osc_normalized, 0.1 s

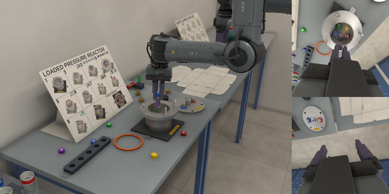R 201 -271 1100, 0 0 -100, 0 -100 0, 94. L 318 160 977, 0 1 -100, -95 -30 -1, 15. Base. Camera -163 1183 1510, 42 -80 -43, -88 -47 1

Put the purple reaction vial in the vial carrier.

[0.000, 0.000, 0.000, 0.000, 0.000, 0.000, -1.00, 0.003, 0.005, -0.014, -0.002, 0.012, -0.007, 0.80, 0.000, 0.000, 0.000]
